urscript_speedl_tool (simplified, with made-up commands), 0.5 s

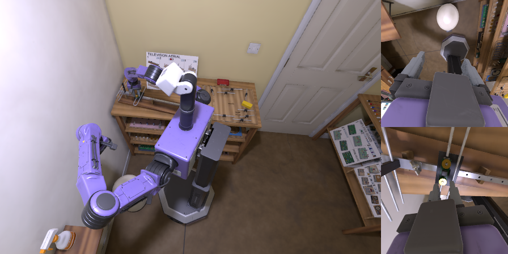R -351 1116 1029, 0 100 0, 99 0 16, 26. L -381 911 421, 0 100 0, 41 0 91, 94. Base. Camera 1233, 5 83 55, 100 -6 0

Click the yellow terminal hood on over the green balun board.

right: speedl(in_tool([-0.010, 0.234, -0.009, 0.00, -0.01, -0.23]), a=5)
right: rq_move(177)
left: speedl(in_tool([0.000, 0.000, 0.000, 0.00, 0.00, 0.00]), a=5)
left: rq_move(0)
set_base([0.000, 0.000, 0.000])
